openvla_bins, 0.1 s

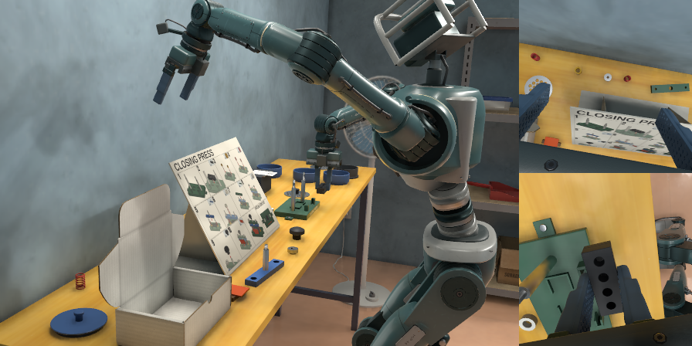R 212 44 1897, -3 97 23, 95 10 -31, 25. L -205 -182 1339, -44 82 36, 38 -20 91, 110. Base. Camera 544, 3 -97 -22

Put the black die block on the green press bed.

114 131 122 128 128 128 1 128 128 128 128 128 128 255 128 128 128
